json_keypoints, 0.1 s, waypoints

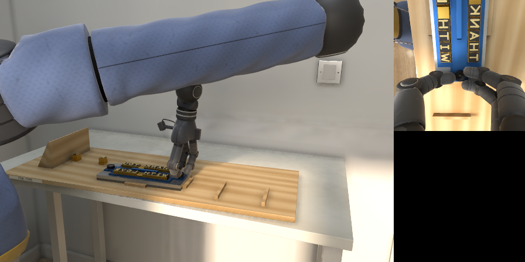R 640 -241 47, -2 10 -99, 100 10 -1, 13, tips 0 -19 159, 15 17 160, -15 15 160. Base. Camera -232 -723 447, 87 42 -26, 44 -90 1
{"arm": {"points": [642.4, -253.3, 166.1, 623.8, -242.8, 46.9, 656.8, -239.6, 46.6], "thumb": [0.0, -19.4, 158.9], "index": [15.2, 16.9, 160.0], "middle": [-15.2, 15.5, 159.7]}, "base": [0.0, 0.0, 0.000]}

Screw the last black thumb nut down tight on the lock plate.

{"arm": {"points": [642.2, -253.6, 165.5, 625.0, -242.9, 46.2, 655.3, -239.9, 46.0], "thumb": [0.0, -18.9, 158.4], "index": [15.2, 16.4, 159.5], "middle": [-15.2, 15.0, 159.2]}}
